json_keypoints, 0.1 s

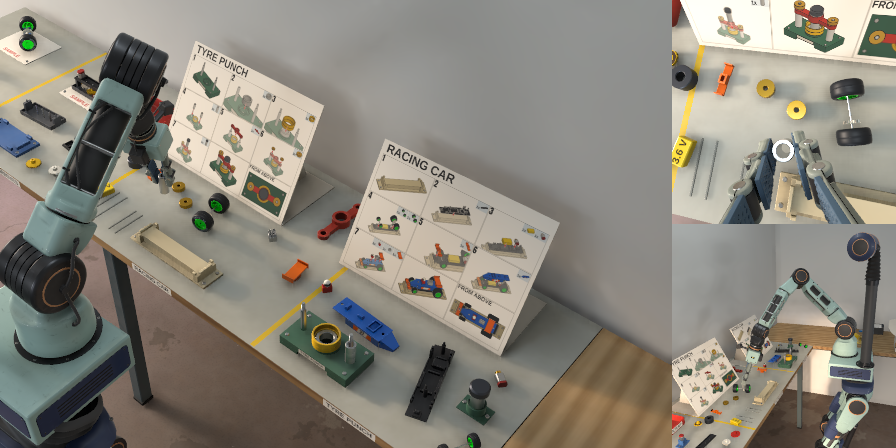R 522 260 129, 32 14 -94, 35 -94 -2, 21. Base. Camera -517 -988 1414, 60 44 -67, 60 -80 2
{"arm": {"points": [484.1, 243.4, 241.5, 515.0, 279.0, 129.3, 529.2, 240.6, 128.5]}, "base": [0.0, 0.0, 0.000]}

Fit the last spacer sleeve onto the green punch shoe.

{"arm": {"points": [474.3, 200.8, 252.8, 510.3, 227.5, 140.3, 516.7, 195.3, 139.5]}, "base": [0.0, -0.1, 0.000]}
